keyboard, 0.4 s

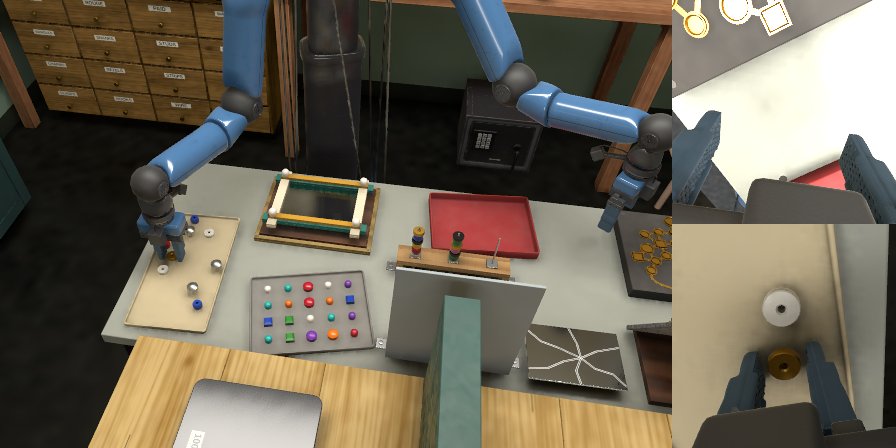R -379 1060 891, 0 100 0, -99 0 16, 34. L 627 941 911, 0 100 0, -71 0 -71, 94. Base. Camera 1078, 0 73 68, 100 0 0

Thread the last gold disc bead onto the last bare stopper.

R> x18
